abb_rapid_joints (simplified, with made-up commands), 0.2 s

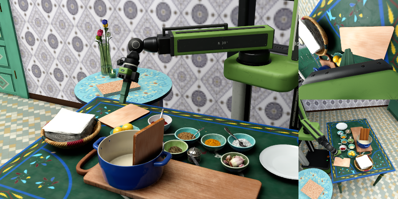R joints 43 33 26 -72 32, 583 -356 93, 51 9 -85, -84 -16 -52, 0. Torso joints 611. Camera 1572 763 800, -65 -63 -43, -67 74 -5
MoveAbsJ [43.4,33.3,26.1,-72.1,31.7], v10, fine, tool0;
g_MoveTo 0.0;
Set_torso [611.5];

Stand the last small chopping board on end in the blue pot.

Set_torso [583.6];
